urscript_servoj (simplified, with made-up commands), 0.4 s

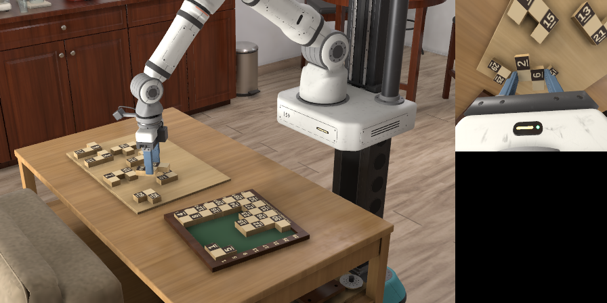R joints 7 47 93 0 40 40, 639 -73 70, 0 0 -100, -73 -68 1, 55. Torso joints 562. Base. Camera 1390 1277 835, -54 -72 -43, -80 60 -2
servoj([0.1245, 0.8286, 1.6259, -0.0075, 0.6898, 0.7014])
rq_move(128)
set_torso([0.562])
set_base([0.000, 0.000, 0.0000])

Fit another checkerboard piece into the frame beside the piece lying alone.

servoj([-0.0848, 0.8521, 1.5747, -0.0009, 0.7137, 1.2292])
rq_move(150)
set_base([0.000, 0.000, -0.0001])
